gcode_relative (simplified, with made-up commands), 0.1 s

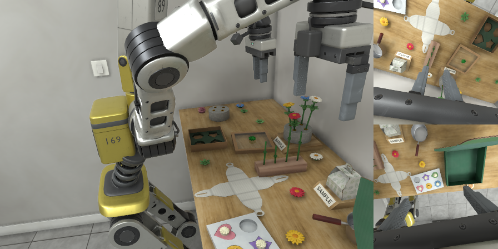R 323 -461 1243, 0 0 -100, 0 -100 0, 110. L 414 -60 1167, 5 0 -100, -1 100 0, 30. Base. Camera 27 -832 1418, 16 89 -43, 97 -21 -9

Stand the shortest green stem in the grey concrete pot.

T2 G91 G1 X5.9 Y-0.9 Z-21.3 A0.3 B-1.5 C0.6 S28.0
